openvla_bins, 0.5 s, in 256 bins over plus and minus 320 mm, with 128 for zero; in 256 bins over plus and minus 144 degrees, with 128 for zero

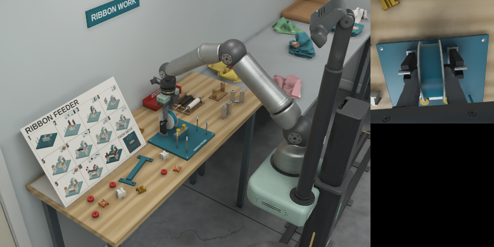R -79 -42 1892, -2 81 58, 57 -47 67, 30. Base. Camera 1174, 1 -81 -58

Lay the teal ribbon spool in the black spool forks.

128 129 129 128 128 128 92 128 128 128
